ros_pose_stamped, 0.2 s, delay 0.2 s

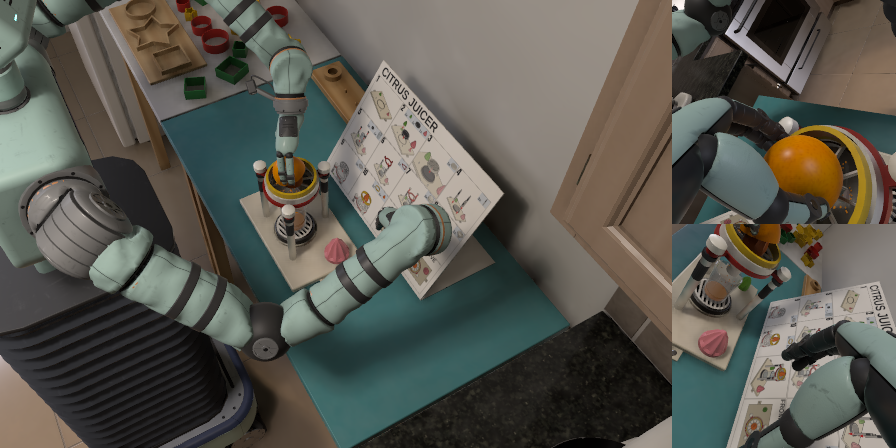R 483 -338 1034, 0 0 -100, 28 96 0, 81, tips 12 -8 104, 18 86 105, 3 86 105. L 414 -73 1017, 1 0 -100, 47 88 0, 51, tips 16 -8 105, 18 -71 105, 4 -71 104. Base. Camera 93 -875 1999, 28 52 -81, 88 -48 -1
right_pose: {position: {x: 0.4832, y: -0.3382, z: 1.0342}, orientation: {x: -0.143, y: -0.990, z: -0.001, w: 0.001}}
right_gripper: {position: 0.0806}
right_thumb: {thumb_x: 0.0123, thumb_y: -0.0075, thumb_z: 0.1041}
right_index: {index_x: 0.0178, index_y: 0.0858, index_z: 0.1054}
right_middle: {middle_x: 0.0030, middle_y: 0.0862, middle_z: 0.1051}
left_pose: {position: {x: 0.4140, y: -0.0730, z: 1.0167}, orientation: {x: 0.241, y: 0.970, z: -0.001, w: 0.004}}
left_gripper: {position: 0.0505}
left_thumb: {thumb_x: 0.0163, thumb_y: -0.0080, thumb_z: 0.1045}
left_index: {index_x: 0.0182, index_y: -0.0710, index_z: 0.1054}
left_middle: {middle_x: 0.0035, middle_y: -0.0713, middle_z: 0.1042}
base: {forward: 0.0000, left: 0.0000, turn_left: 0.000}

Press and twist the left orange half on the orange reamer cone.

right_pose: {position: {x: 0.4842, y: -0.3389, z: 1.0331}, orientation: {x: -0.143, y: -0.990, z: -0.002, w: 0.002}}
right_thumb: {thumb_x: 0.0123, thumb_y: -0.0079, thumb_z: 0.1039}
right_index: {index_x: 0.0177, index_y: 0.0854, index_z: 0.1054}
right_middle: {middle_x: 0.0031, middle_y: 0.0861, middle_z: 0.1050}
left_pose: {position: {x: 0.4137, y: -0.0759, z: 1.0115}, orientation: {x: -0.106, y: 0.994, z: 0.001, w: 0.001}}
left_gripper: {position: 0.0359}
left_thumb: {thumb_x: 0.0173, thumb_y: -0.0419, thumb_z: 0.0965}
left_index: {index_x: 0.0169, index_y: -0.0496, index_z: 0.1020}
left_middle: {middle_x: 0.0039, middle_y: -0.0595, middle_z: 0.1029}
